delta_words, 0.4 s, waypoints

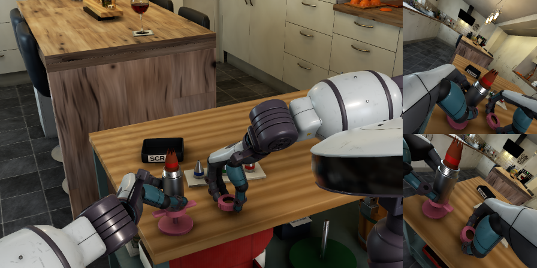R 46 613 908, 0 100 0, -62 0 78, 42, tips 22 23 153, 31 86 155, 6 85 154. L -82 563 852, 70 47 54, 61 0 -79, 39, tips 21 -26 153, 30 -85 155, 5 -85 154. Camera 647, -1 44 90, 100 3 0

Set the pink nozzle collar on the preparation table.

R down 5 tipaway 0 close 14t501517497i499490497m501494498 L right 0 tipaway 0 close 15t503468491i500520494m500511496
